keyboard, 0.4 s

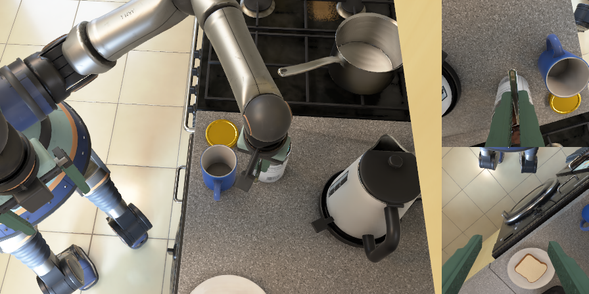R -236 580 183, 0 100 0, 75 0 66, 80. L 71 765 325, 4 99 10, -95 0 33, 7. Camera 944, -1 90 43, 100 1 0

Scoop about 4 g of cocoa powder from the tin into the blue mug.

L> a55 f9 s19 i1 l1 x1
